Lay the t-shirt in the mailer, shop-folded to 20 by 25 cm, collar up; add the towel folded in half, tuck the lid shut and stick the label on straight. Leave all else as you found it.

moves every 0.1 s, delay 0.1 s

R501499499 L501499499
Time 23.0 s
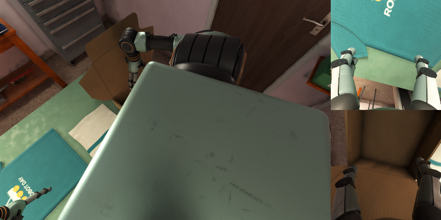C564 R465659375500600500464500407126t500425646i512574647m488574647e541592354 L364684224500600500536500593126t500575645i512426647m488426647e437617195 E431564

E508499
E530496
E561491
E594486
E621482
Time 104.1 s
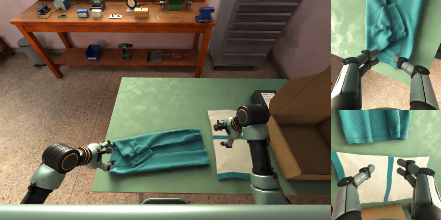C554 R564655326491598517491483598049t500466646i512533647m488533647e576628243 L440657304527591533520528406030t500524645i512477646m488477646e396611211 E500554

L473494505500500508500
L492498501
L500499499500500501500
hold
hold
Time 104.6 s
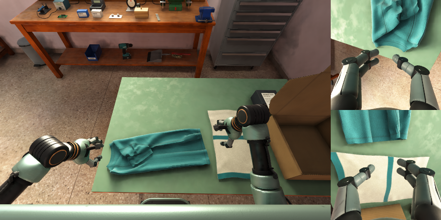C554 R564655326491598517491483598049t500466646i512533647m488533647e576628243 L428655307516593533517530406030t500524645i512477646m488477646e382601217 E500554

hold
B498505496
B494513489
B490523480
B487532473
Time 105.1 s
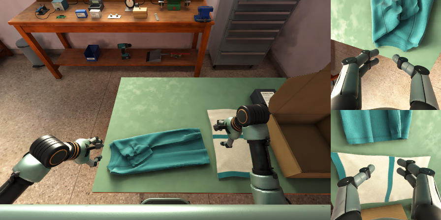C554 R564656325490598516491483598049t500466646i512533647m488533647e575627242 L427655307516593533517530406030t500524645i512477646m488477646e381601217 E500554

B483541466
B481547460
L498500499 B479553455
B477558451
B476562447
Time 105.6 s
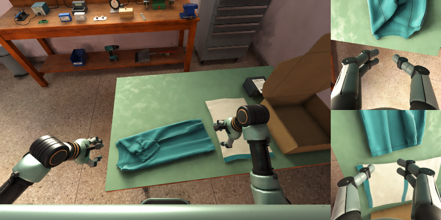C554 R564655326491598517491483598049t500466646i512533647m488533647e574628240 L428655307516593533517530406030t500524645i512477646m488477646e379601218 E500554

B476561448
B476563447
B476562447
B478557451
B479553455
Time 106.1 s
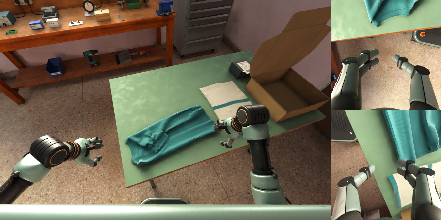C554 R564655326491598517491483598049t500466646i512533647m488533647e573628240 L428655307516593533517530406030t500524645i512477646m488477646e379601219 E500554

B481550458
B484540465
B486532472
B490524479
B494515487
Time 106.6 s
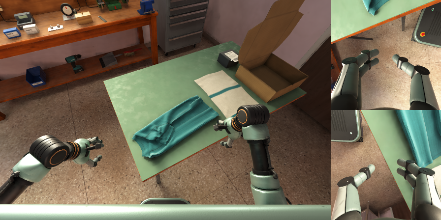C554 R565655326491598517491482598049t500466646i512533647m488533647e578628243 L428655307516593533517530406030t500524645i512477646m488477646e384601218 E500554

B497507494
B499505494
B500512487
B500521476
B501530466
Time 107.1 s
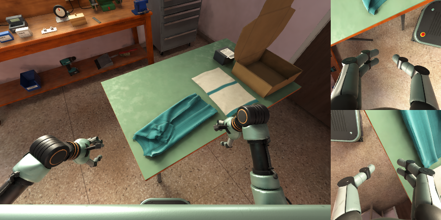C554 R564656326491598516491483598049t500466646i512533647m488533647e575628243 L427655307516593533517530406030t500524645i512477646m488477646e381601217 E500554

B501539457
B501546450
B502552441
B503557434
B503562430
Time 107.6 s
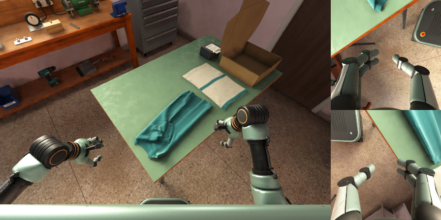C554 R564655326491598517491483598049t500466646i512533647m488533647e576628243 L428655307516593533517530406030t500524645i512477646m488477646e382601218 E500554

B503566425
R499499500500500499500 B504569422
B504570421
R500500500 B504570420
B504569422
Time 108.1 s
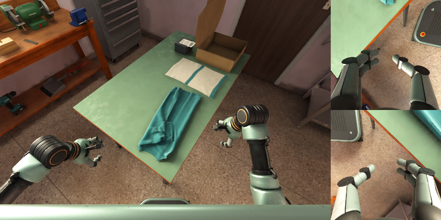C554 R564655326491598517491483598049t500466646i512533647m488533647e576628244 L428655307516593533517530406030t500524645i512477646m488477646e382601218 E500554

B504566425
B504563429
B503558434
B502552440
B502546448
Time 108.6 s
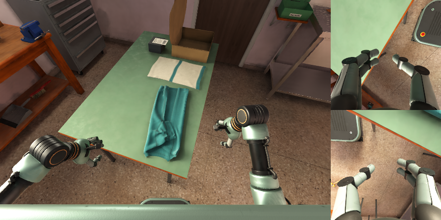C554 R564655326492598517491483598049t500466646i512533647m488533647e576628243 L428655307516593533517530406030t500524645i512477646m488477646e383601218 E500554

B501539456
B501530465
B500523474
B500515484
B500506493
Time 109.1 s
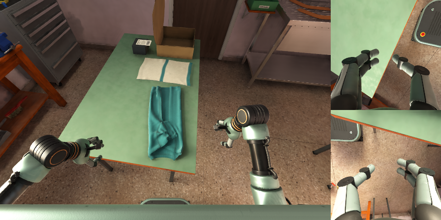C554 R565655326492598517491483598049t500466646i512533647m488533647e577628243 L428655307516593533517530406030t500524645i512477646m488477646e383601217 E500554

hold
hold
hold
hold
hold
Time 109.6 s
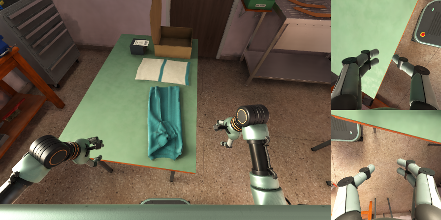C554 R564656326491598516491483598049t500466646i512533647m488533647e575628243 L428655307516593533517530406030t500524645i512477646m488477646e381601217 E500554

B504500500
B516501500
B532502500
B545502499
B551502499
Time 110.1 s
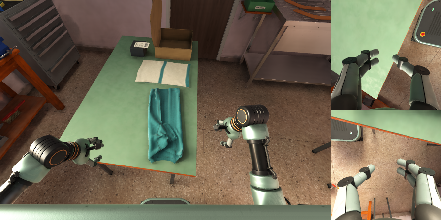C554 R564655327491598517491482598049t500466646i512533647m488533647e575628248 L428655308516593533517531406030t500524645i512477646m488477646e382601223 E500554

B551502500
B543502500
B527502499
B511501500
hold
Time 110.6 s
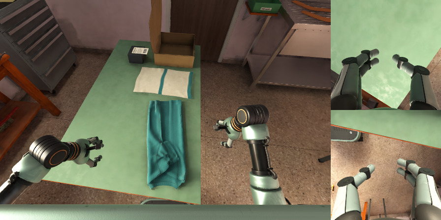C555 R564656324492598516491483598049t500466646i512533647m488533647e576627239 L428655306516593532517529406030t500524645i512477646m488477646e382600214 E500554

hold
hold
hold
hold
hold
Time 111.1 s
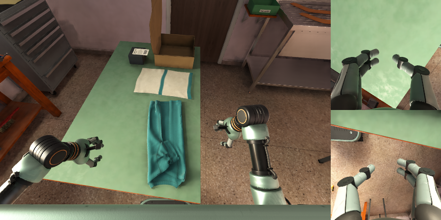C554 R564655326491598517491483598049t500466646i512533647m488533647e576628243 L428655307516593533517530406030t500524645i512477646m488477646e382601218 E500554

hold
hold
hold
R495498507 L506497510499500500500t500501500
R489496515499501501500 L513496520498501500500
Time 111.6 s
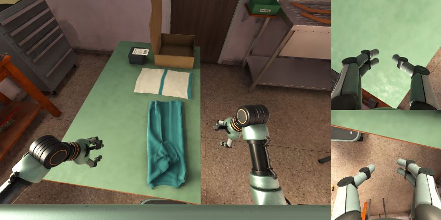C554 R564655326492598517491483598049t500466646i512533647m488533647e576628243 L428655307516593533517530406030t500524645i512477646m488477646e382601218 E500554

R487494519499501502500 L517495524
R488494518499501502500 L516495523498502500500
R487494517 L517494522498502499500
R487495517499501501500t500501500i500499500m500499500 L516494522498501499500t500501500i500499500m500499500
R487495517499501501500 L515494522498501500500
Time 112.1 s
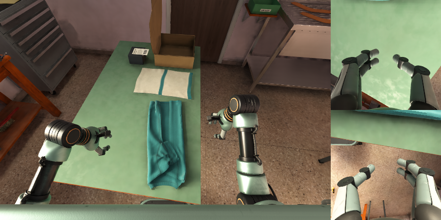C554 R557653335489598515492484598049t500466646i512533647m488533647e565628253 L436653319518594529515526405030t500524645i512477646m488477646e407622228 E500554

R487494516499501501500 L516494522
R487494517500501502500t500501500 L517494523499501500500
R488495517500501502500m500499500 L516494522498502500500t500501500i500499500m500499500
R487494517i500499500 L516494522498502500500
R487494517499501501500 L515494522498501499500
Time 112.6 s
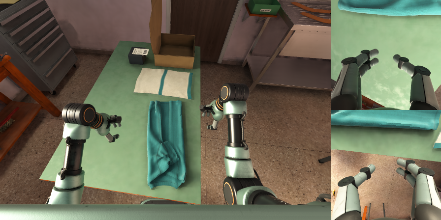C554 R551651344487598513494486599048t500467646i512532647m488532647e557625264 L444651331519595526513523404032t500525645i512476646m488476646e428628245 E500554

R487494517499501501500 L515494523498501499500
R488494516499501501500t500501500m500499500 L515495522499501500500i500499500
R487494516500501502500i500499500 L516495522499501500500
R487494517500501502500 L516494522499502500500t500501500m500499500
R487495517t500501500 L515494522499502500500
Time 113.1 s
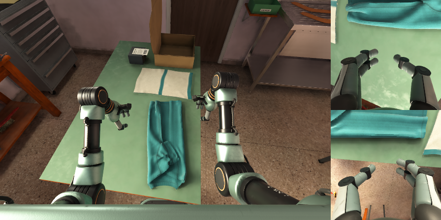C554 R544648353485598511496488599047t500468646i512531647m488531647e552620274 L452648343521596521511519402034t500526645i512475646m488475646e441626260 E500554

R487494517499501501500m500499500 L516494522498501499500i500499500
R487494517499501502500i500499500 L516494522498501499500
R488494516 L515494522499501500500
R487494516500501502500 L516494522499501500500
R487494517t500501500m500499500 L515494522498501500500t500501500m500499500
